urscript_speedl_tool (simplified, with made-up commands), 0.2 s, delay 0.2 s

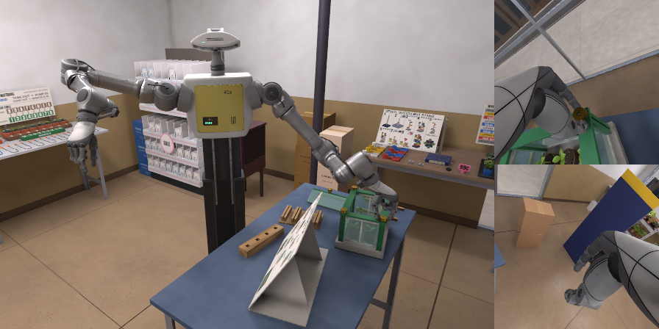R -547 411 1049, 0 100 0, -12 0 -99, 21, tips 14 24 134, 17 77 136, 7 47 80, -11 43 71. L 510 670 1109, 0 100 1, -97 0 26, 10, tips 15 -32 134, 17 -69 135, 7 -47 80, -11 -43 71. Base. Camera 851, -1 37 93, 100 2 0

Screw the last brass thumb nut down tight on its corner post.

right: speedl(in_tool([0.000, 0.000, 0.000, 0.00, 0.00, 0.00]), a=5)
right: rq_move(203)
right: set_thumb([0.000, 0.000, 0.000])
right: set_index([0.000, 0.000, 0.000])
right: set_middle([0.000, 0.000, 0.000])
right: set_ring([0.000, 0.000, 0.000])
left: speedl(in_tool([0.000, 0.000, 0.002, 0.00, 0.00, 0.64]), a=5)
left: rq_move(255)
left: set_thumb([0.000, 0.000, 0.000])
left: set_index([0.000, 0.000, 0.000])
left: set_middle([0.000, -0.001, -0.011])
left: set_ring([0.000, -0.001, -0.012])
set_base([0.000, 0.000, 0.00])
